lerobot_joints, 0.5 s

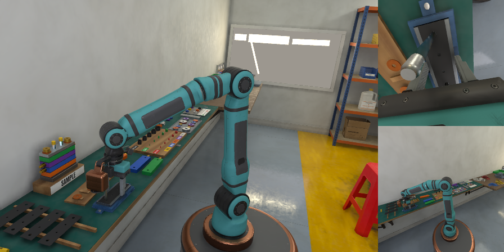R joints -23 1 112 0 67 -44, 592 227 835, 0 0 -100, -92 39 0, 56. Base. Camera 435 1218 1442, -11 -94 -32, -99 9 6
{"j1.pos": -23.1, "j2.pos": 0.8, "j3.pos": 112.3, "j4.pos": -0.1, "j5.pos": 66.8, "j6.pos": -44.0, "grip.pos": 51, "forward.pos": 0.0, "left.pos": 0.0, "turn_left.pos": 0.0}

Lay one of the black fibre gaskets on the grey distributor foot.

{"j1.pos": -23.9, "j2.pos": -1.1, "j3.pos": 108.2, "j4.pos": -0.1, "j5.pos": 72.9, "j6.pos": -42.5, "grip.pos": 51, "forward.pos": -0.1, "left.pos": -0.1, "turn_left.pos": 0.0}
